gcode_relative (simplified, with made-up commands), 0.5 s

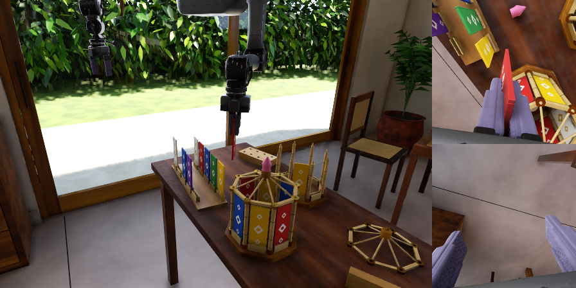R 311 -435 418, 0 0 -100, 0 100 0, 94. L 379 349 290, 1 -1 -100, -36 93 -1, 8. Base. Camera 1157 772 600, -78 -50 -38, -54 84 1

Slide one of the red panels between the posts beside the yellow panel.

T2 G91 G1 X-65.6 Y101.3 Z6.2 A0.1 B0.4 C-19.6 S0.4
